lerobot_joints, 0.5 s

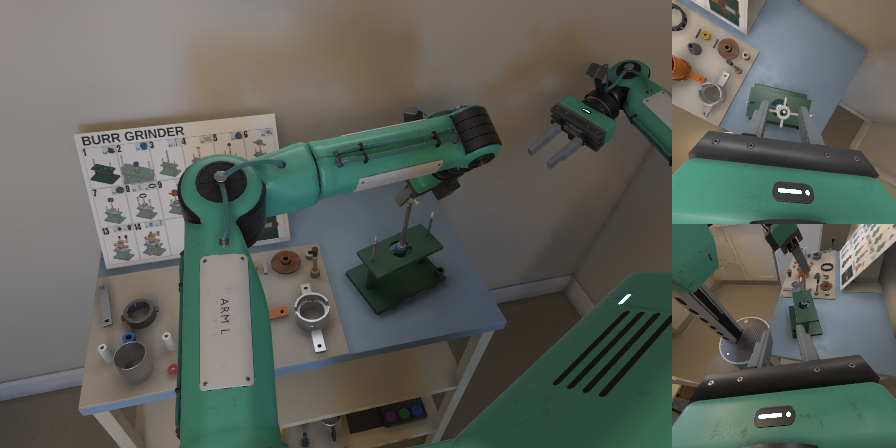R joints 93 47 -84 52 -31 107 -92, 665 -346 303, -31 82 -47, 93 36 1, 36. L joints 105 2 -93 82 78 -94 -79, 641 -80 260, 42 17 -89, 39 -92 1, 43. Torso joints 583. Base. Camera 26 197 841, 69 -15 -71, -18 -98 3
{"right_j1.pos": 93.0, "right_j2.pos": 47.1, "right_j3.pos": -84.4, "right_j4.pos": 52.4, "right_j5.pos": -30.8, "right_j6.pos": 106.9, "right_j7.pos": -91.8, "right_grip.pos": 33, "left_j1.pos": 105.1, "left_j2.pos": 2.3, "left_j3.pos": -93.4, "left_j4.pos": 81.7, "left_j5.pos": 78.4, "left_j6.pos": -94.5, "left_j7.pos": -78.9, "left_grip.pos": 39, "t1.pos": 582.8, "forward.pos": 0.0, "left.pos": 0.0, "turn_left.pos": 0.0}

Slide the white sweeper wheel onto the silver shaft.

{"right_j1.pos": 93.0, "right_j2.pos": 47.1, "right_j3.pos": -84.4, "right_j4.pos": 52.4, "right_j5.pos": -30.8, "right_j6.pos": 106.9, "right_j7.pos": -91.8, "right_grip.pos": 33, "left_j1.pos": 104.4, "left_j2.pos": 2.3, "left_j3.pos": -94.1, "left_j4.pos": 82.2, "left_j5.pos": 77.9, "left_j6.pos": -93.8, "left_j7.pos": -78.2, "left_grip.pos": 30, "t1.pos": 582.9, "forward.pos": -0.1, "left.pos": 0.0, "turn_left.pos": 0.0}
